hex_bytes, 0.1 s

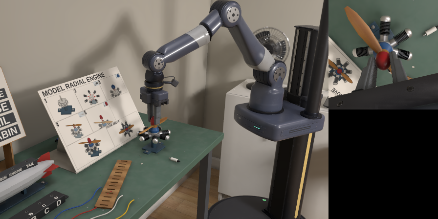R -30 506 1235, 0 100 0, 66 0 -75, 25. Base. Camera 625, 1 35 94, 100 -2 0

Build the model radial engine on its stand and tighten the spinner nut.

8018008008037F5803A88800800800
